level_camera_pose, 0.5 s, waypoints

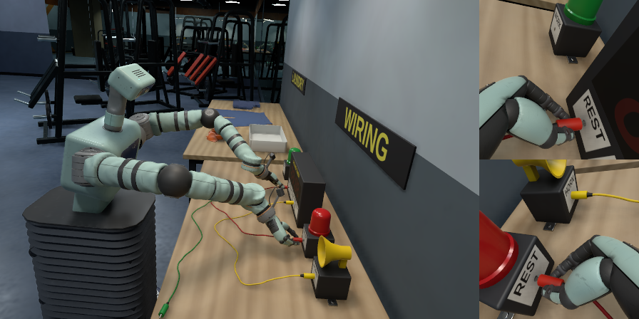R 218 610 892, 78 55 29, 5 41 -91, 3, tips 13 28 104, 13 50 106, 6 38 53. L 223 609 1293, 82 53 -21, 3 -41 -91, 3, tips 9 -27 105, 14 -48 106, 6 -38 53. Base. Camera 652, 2 36 93, 100 -6 0
R555653473578555529505541409003t500500500i500500500m500500500 L556652573582553479503459409003t500500500i500500500m500500500 B500500500

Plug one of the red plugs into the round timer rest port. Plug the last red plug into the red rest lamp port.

R556653473578555529505541409000t503516495i503482493m500499501 L557652573582553479503459409000t504480493i503520491
